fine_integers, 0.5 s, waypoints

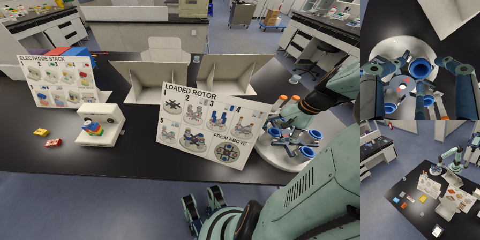R 219 -300 119, 8 1 -100, 96 -26 7, 68, tips 0 -42 146, 37 21 146, -37 21 146. Base. Head -17 50. Camera 61 187 553, 61 -19 -77, -30 -95 0
21876,-30021,11948,24556,18912,1092,6839,0,-4198,14640,3663,2135,14649,-3660,2101,14646,0,0,0,-3017,8798

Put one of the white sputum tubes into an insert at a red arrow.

25205,-36640,16385,19946,20783,-22,6832,0,-4156,14637,3757,2173,14650,-3688,2145,14640,-7,-1,1,-3013,8799
